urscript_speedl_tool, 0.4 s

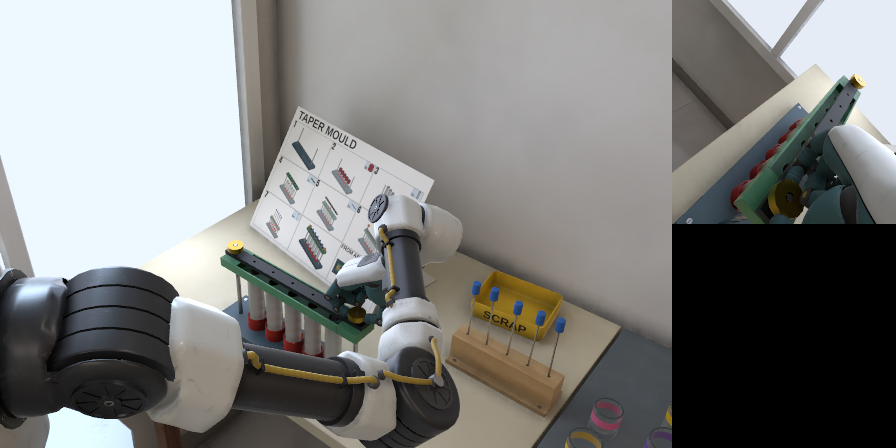R 47 782 868, 1 100 -1, -90 1 43, 13, tips 17 27 106, 18 66 107, 7 44 72, -10 40 63, -21 39 57. Base. Camera 1729, 1 56 83, 100 -1 0

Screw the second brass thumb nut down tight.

speedl(in_tool([0.003, -0.002, -0.001, -0.01, 0.01, 1.43]), a=5)
rq_move(255)
set_thumb([0.001, 0.002, 0.001])
set_index([0.000, 0.000, 0.000])
set_middle([0.000, 0.000, -0.012])
set_ring([0.000, 0.000, -0.011])
set_little([0.001, 0.000, -0.007])
set_base([0.000, 0.000, 0.000])
